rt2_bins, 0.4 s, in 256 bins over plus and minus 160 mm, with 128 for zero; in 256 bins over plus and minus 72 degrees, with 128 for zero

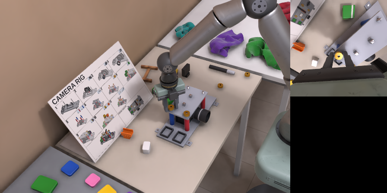R 504 140 111, 0 0 -100, -62 -78 0, 33. Base. Camera -24 941 1063, 47 -57 -68, -83 -55 -10

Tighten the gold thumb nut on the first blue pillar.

0 128 128 128 128 128 201 178 128 128 128
